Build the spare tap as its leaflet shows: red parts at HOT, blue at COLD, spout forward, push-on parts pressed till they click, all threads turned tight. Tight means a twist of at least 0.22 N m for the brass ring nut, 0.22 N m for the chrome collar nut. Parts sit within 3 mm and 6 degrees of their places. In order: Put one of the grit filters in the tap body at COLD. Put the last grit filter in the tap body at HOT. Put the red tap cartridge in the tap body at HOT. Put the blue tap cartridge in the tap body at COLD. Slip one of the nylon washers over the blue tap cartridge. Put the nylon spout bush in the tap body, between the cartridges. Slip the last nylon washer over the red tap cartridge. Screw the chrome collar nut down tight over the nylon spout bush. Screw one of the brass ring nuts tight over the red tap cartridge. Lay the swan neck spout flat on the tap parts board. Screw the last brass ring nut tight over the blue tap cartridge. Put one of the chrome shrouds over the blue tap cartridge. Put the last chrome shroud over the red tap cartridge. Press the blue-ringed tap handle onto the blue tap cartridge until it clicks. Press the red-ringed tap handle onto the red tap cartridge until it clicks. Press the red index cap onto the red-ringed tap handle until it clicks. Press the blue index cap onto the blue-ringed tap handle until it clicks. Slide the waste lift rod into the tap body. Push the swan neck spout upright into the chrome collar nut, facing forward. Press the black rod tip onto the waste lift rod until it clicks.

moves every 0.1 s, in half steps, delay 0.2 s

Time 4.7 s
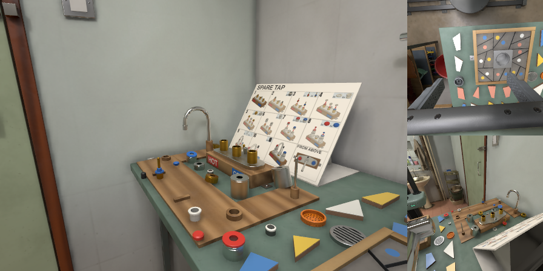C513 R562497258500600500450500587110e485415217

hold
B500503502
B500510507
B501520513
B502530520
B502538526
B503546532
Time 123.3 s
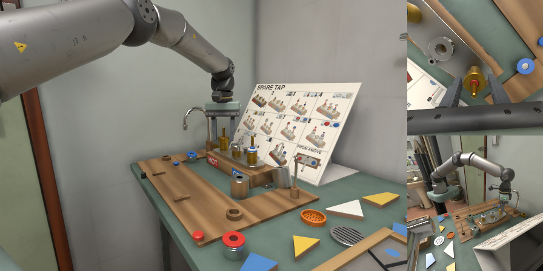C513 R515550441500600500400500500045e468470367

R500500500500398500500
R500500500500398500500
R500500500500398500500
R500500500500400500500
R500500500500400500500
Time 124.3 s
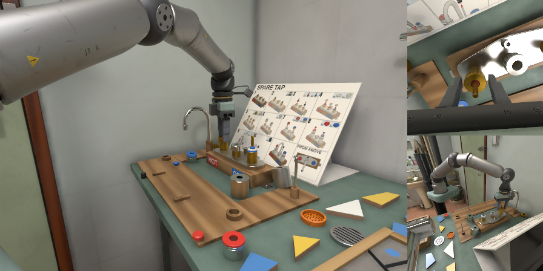C513 R515550441500600500538500407045e476471362

R500500500500452500500
R500500500500476500500
hold
R500500500
R499500502500500500486
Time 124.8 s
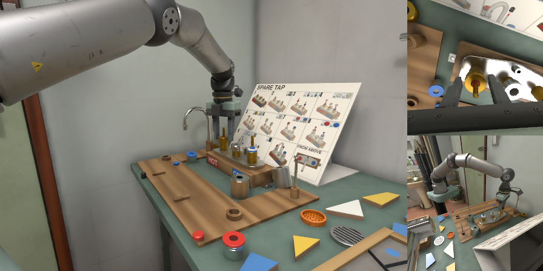C513 R515550441500600500578500438045e477471361

R500500500
hold
hold
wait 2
R500500500500546500500
R500500500500592500500
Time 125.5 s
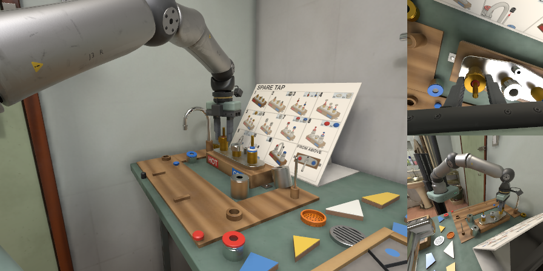C513 R515550441500600500579500438035e477471361

R500500500500606500500
R500500500500608500500
R500500500500608500500
R500500500500608500500
R500500500500608500500
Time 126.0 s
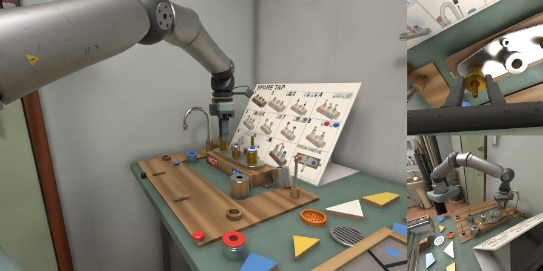C513 R515550441500600500503500400035e474470362

R500500500500608500500
R500500500500608500500
R500500500500606500500
R500500500500606500500
R500500500499608502500e479506516
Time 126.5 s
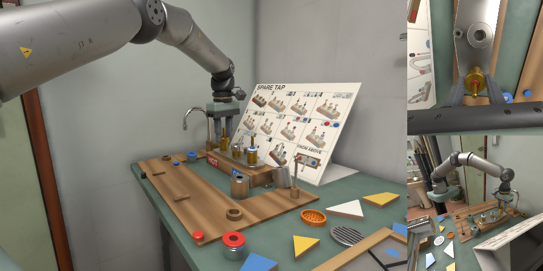C513 R515550441500600500411500455035e469469365

R500500500499608502500
R500500500500608500500
R500500500500608500500
R500500500500608500500
R500500500500608500500
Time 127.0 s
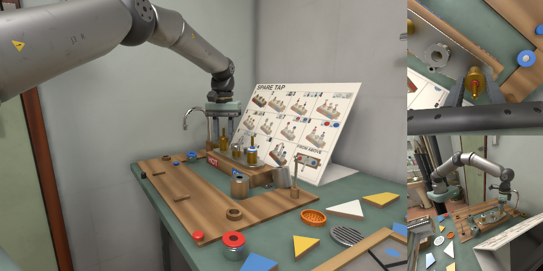C513 R515550441500600500416500554035e464470368

R500500500499608502500
R500500500499606502500
R500500500500606500500
R500500500500608500500
R500500500500608500500
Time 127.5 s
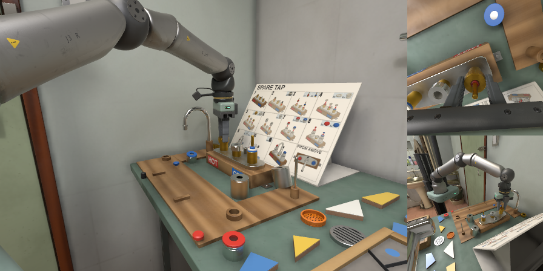C513 R515550441500600500504500600035e461471371

R500500500500608500500
R500500500500608500500
R500500500498608499500
R500500500498608499500
R500500500500608500500
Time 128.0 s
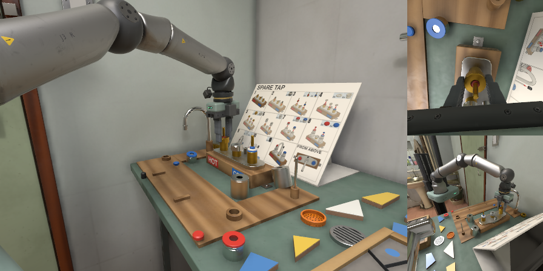C513 R515550441500600500583500556035e458472373

R500500500500604500500
R500500500500586500500
R500500500500564500510
R500500500500536500500
hold
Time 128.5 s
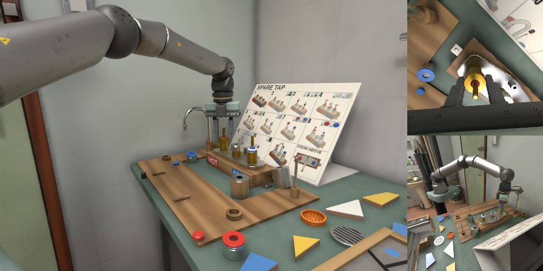C513 R515550441500600500595500468035e455475375

hold
R500500500500492500500
R500500500500456500500
R500500500500416500500
R500500500500398500500e507496495
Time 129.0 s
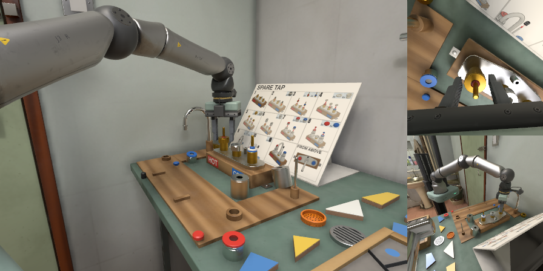C513 R515550441500600500594500465045e455475375

R500500500500396500500
R500500500500396500500
R501500498500396500500
R500500500500396500500
R500500500500396500500
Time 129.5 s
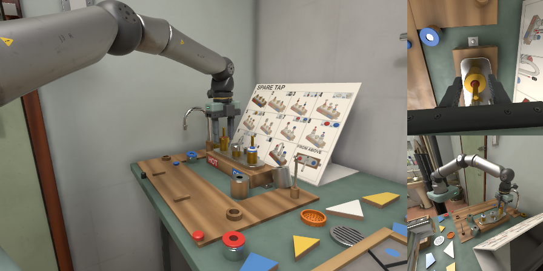C513 R515550441500600500576500565045e458473373

R500500500500396500500
R500500500500396500500
R500500500500394500500
R500500500500394500500
R500500500500396500500
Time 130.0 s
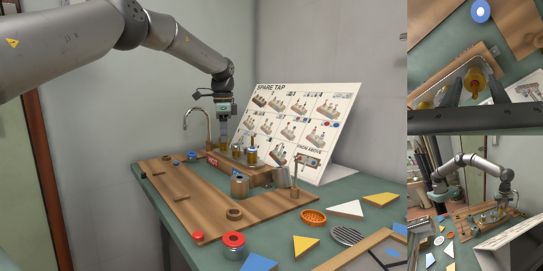C513 R515550441500600500485500599045e462471370

R500500500500398500500
R500500500500396500500
R500500500500396500500
R500500500500396500500e507500495
R500500500500396500500
